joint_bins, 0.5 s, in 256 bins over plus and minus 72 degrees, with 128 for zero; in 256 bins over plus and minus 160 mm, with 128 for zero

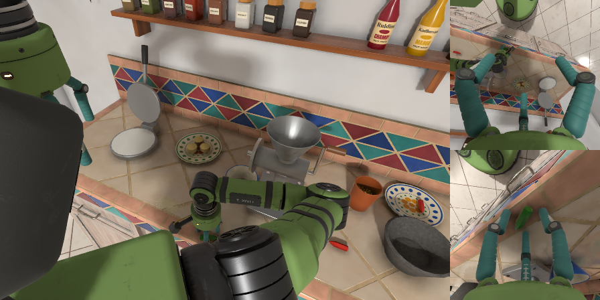R joints 37 59 -63 125 -122 88 -69, 343 -229 19, 0 0 -100, 77 64 0, 56. L joints 147 11 -91 90 -34 98 -97, 286 -23 495, 0 0 -100, 0 100 0, 102. Torso joints 869. Camera -27 -141 718, 69 -26 -67, -34 -94 1

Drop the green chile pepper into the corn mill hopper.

128 128 128 128 128 128 128 49 128 128 128 128 128 128 128 255 128
